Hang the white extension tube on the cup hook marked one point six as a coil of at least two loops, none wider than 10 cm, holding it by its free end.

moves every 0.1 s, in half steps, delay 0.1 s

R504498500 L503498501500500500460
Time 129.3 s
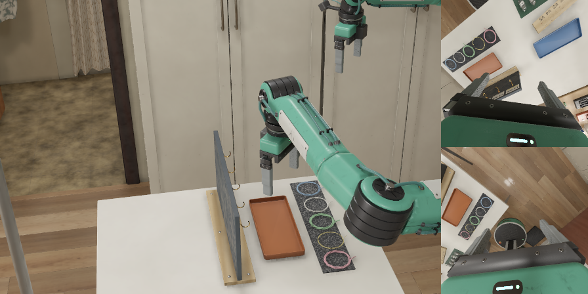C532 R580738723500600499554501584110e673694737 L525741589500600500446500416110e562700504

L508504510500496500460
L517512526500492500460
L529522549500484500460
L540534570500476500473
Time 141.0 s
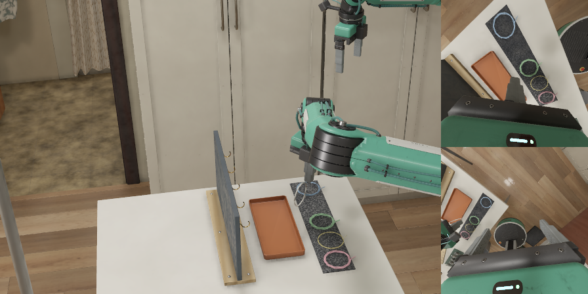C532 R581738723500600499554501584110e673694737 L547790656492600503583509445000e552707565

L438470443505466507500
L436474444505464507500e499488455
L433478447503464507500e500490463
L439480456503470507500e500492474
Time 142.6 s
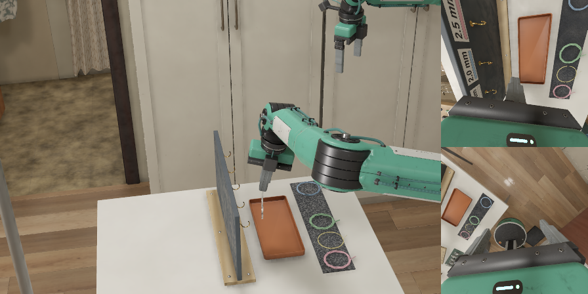C532 R581738723500600499554501584110e673694737 L516780635480598502597521491000e551703546

hold
L504498500
hold
hold
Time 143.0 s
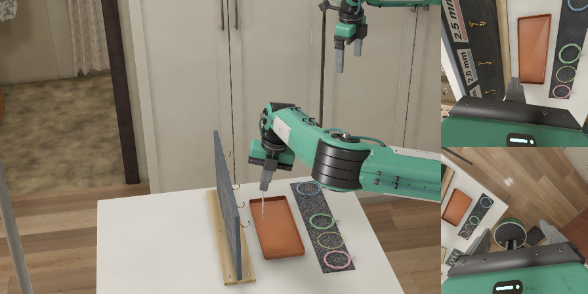C532 R581738723500600499554501584110e673694737 L516780636480598502597521491000e551703546

hold
hold
hold
hold
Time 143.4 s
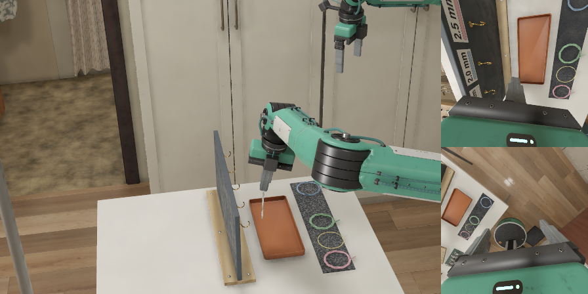C532 R581738723500600499554501584110e673694737 L516780636480598502597521491000e551703546

hold
hold
L490498497
L477498496
L465500495500502500500
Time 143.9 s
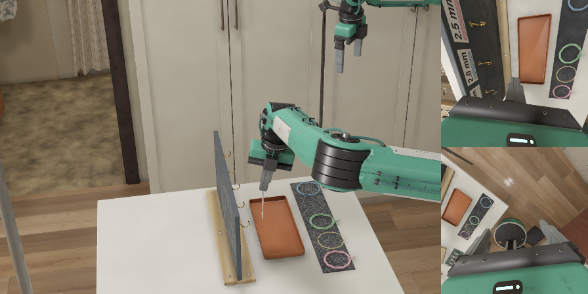C532 R581738723500600499554501584110e673694737 L515780636479598502597521491000e551703546

L458500493
L458498493499502503500
L460498492
L467502494
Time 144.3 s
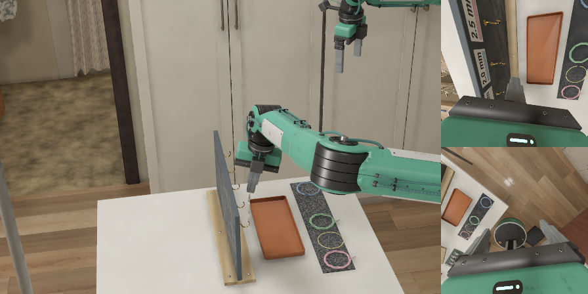C532 R580738723500600499554501584110e673694737 L506781634479598502597521489000e551706548

L476504495e500506515
L485508495
L492510497
L499516498
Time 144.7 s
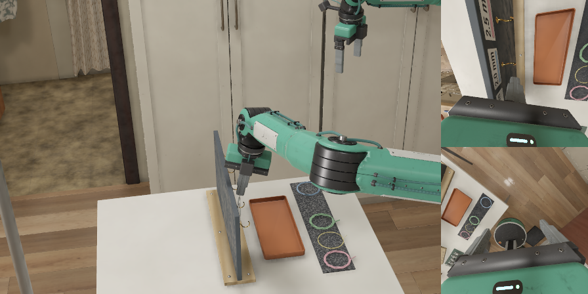C532 R581738723500600499554501584110e673694737 L501782634479598502597521489000e551706549

L504516500
L506514500
L508512499
L508510499
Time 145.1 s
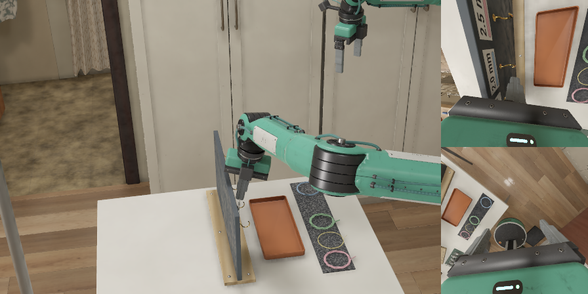C532 R581738723500600499554501584110e673694737 L501786634479598502597521489000e550708550

L508508499
hold
hold
hold
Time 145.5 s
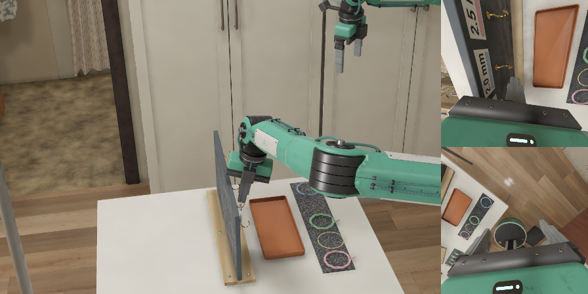C532 R581738723500600499554501584110e673694737 L502788634479598502597521489000e550709549

hold
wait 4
L503498501500500500513
hold
hold
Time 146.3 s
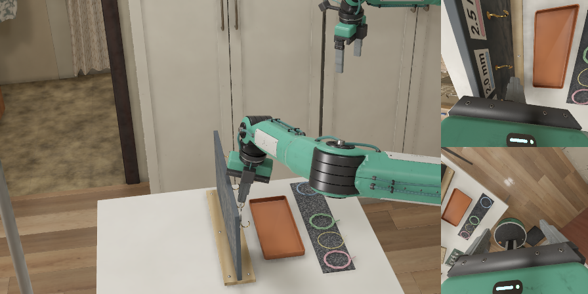C532 R581738723500600499554501584110e673694737 L502787634479598502597521489003e550709549

hold
hold
L505492502
L507482508
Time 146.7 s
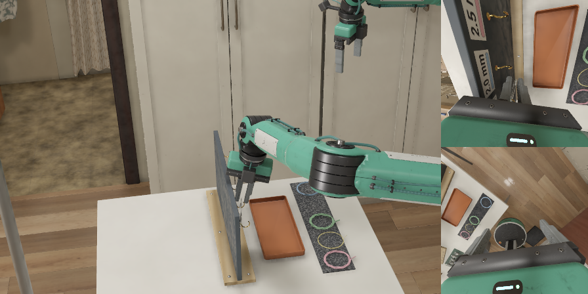C532 R581738723500600499554501584110e673694737 L502788634479598502597521489013e550709550

L515474511
L526468511
L545466510
L564464508502500499540e505474496
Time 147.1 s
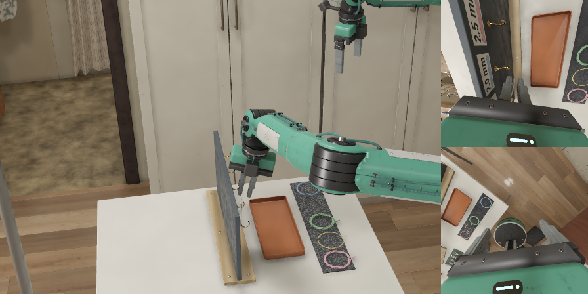C532 R581738723500600499554501584110e673694737 L506782636479598502597521489013e551705549

L586466510502500499540e507468495
L597470510500500500540e507470497
L589478511500500500540e507470508
L567484511499500498540e524428531
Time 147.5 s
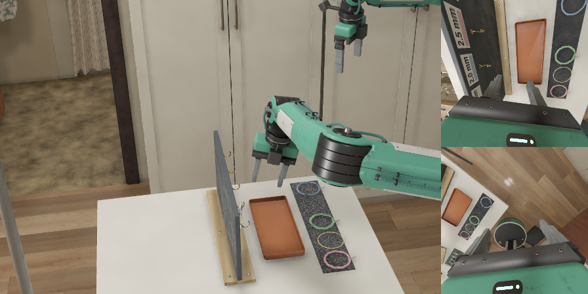C532 R581738723500600499554501584110e673694737 L521776638478598503597522489064e552700547

L536490505499500498526e527424534
hold
hold
hold
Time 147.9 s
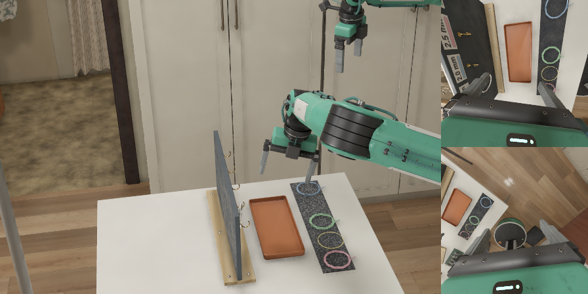C532 R581738723500600499554501584110e673694737 L530774640479598502597521489110e556688551

hold
hold
hold
hold
